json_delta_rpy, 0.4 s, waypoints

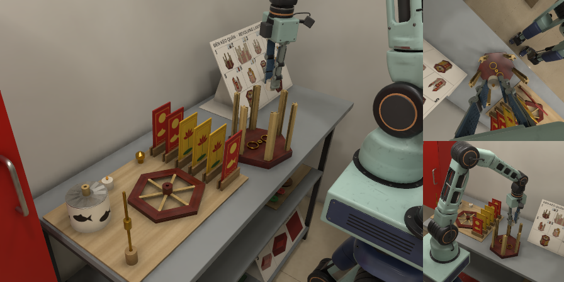R 422 -172 1060, 0 1 -100, -86 51 0, 28. Base. Camera -48 745 1501, 50 -67 -55, -79 -61 4

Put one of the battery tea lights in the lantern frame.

{"arm": {"position": {"x": -5.6, "y": -9.6, "z": -115.1}, "rotation": {"roll": 0.0, "pitch": 0.3, "yaw": -0.5}, "grip": 0.15}, "base": {"forward": -0.2, "left": -0.1, "turn_left": 0.0}}
